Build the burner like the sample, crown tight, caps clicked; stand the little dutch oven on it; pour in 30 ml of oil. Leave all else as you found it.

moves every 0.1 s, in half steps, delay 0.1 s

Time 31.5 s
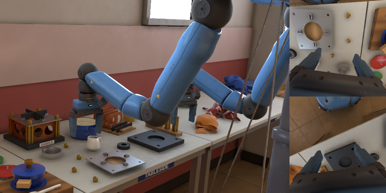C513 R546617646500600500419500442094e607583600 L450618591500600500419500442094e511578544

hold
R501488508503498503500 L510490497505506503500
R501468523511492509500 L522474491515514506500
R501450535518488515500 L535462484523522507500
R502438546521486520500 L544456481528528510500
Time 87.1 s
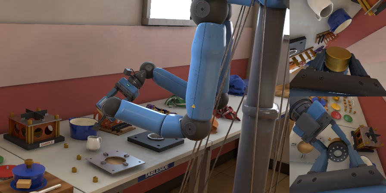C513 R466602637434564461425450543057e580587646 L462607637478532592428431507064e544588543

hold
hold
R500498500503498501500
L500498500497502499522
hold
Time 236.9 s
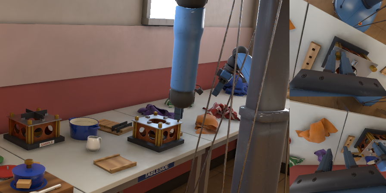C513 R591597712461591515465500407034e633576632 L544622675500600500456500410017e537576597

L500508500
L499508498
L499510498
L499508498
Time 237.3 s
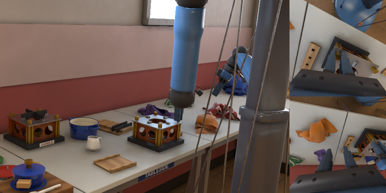C513 R591597712461591515464500407034e633576632 L544624675500600500456500410017e537576596

hold
hold
L500500500500500500510
L500500500500500500508
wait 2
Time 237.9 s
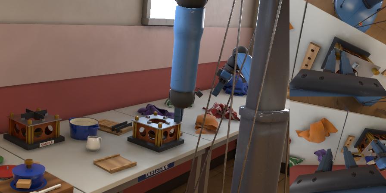C513 R591597712461591515465500407034e633576632 L544624675500600500456500410022e537576596

hold
hold
hold
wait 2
L500490500
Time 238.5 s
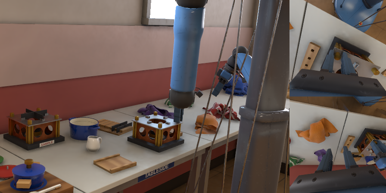C513 R591597712461591515465500407034e633576632 L544624675500600500456500410025e537576596

L500480500
L500478500
L499482498
L500490500
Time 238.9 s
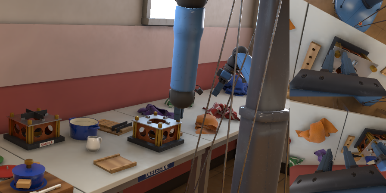C513 R591597712461591515465500407034e633576632 L544620675500600500456500410025e537576597

hold
hold
L499500498500500500475
hold
hold
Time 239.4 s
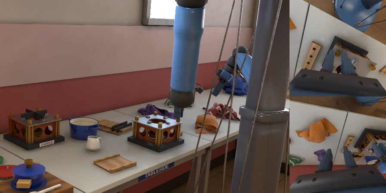C513 R591597712461591515465500407034e633576632 L544620675500600500456500410025e537576597

hold
hold
hold
hold
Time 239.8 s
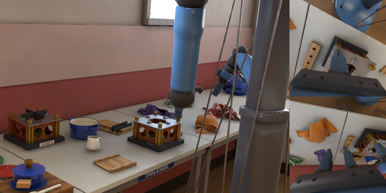C513 R591597712461591515465500407034e633576632 L544620675500600500456500410000e537576597

hold
L500502500
L500506500
L500508500
L500510500
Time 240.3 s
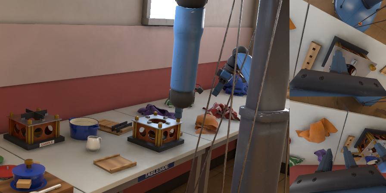C513 R591597712461591515465500407034e633576632 L544620675500600500456500410000e537576597

L500516500
L500520500
L500524500
L500528500
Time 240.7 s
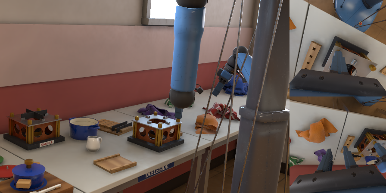C513 R591597711461591515465500407034e633576632 L544620675500600501456501410000e537576597

L500532500
L499502503
hold
L499502504
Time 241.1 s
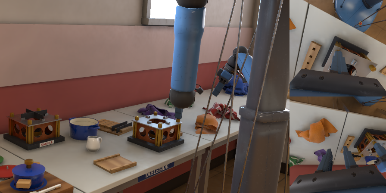C513 R591597711461591515464500407034e633576632 L544620675500600500456500410000e537576597

hold
hold
hold
L497482499500508500500
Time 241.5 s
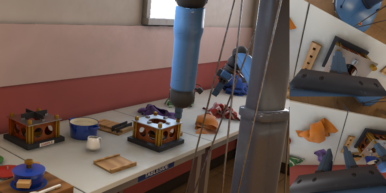C513 R591597712461591515465500407034e633576632 L544620675500600500456500410000e537576597

L489464504500518500510
L463472521500532500506
L437490533500546500508
L421500542500554500500
